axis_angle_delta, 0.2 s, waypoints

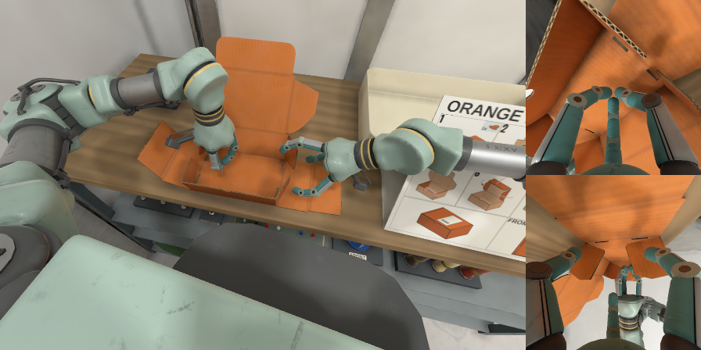R 438 49 913, 7 76 -64, -83 39 38, 99, tips 0 -58 147, 50 29 147, -50 29 147. L 406 243 890, 0 0 -100, 24 97 0, 6, tips 0 11 147, 10 -5 147, -9 -5 147. Base. Head 19 55. Camera 94 24 1364, 54 18 -82, 32 -95 0

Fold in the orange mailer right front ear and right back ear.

right position: -0.3 1.1 -0.5; rotation: -0.26 -0.07 0.96 3.7; gripper: 10.0; thumb: 0.0 0.0 0.1; index: 0.0 0.0 0.0; middle: 0.0 0.0 0.0
left position: 0.0 0.0 0.0; gripper: 0.5; index: -0.1 0.0 0.0; middle: 0.0 0.0 0.0
base: 0.0 0.0 0.0
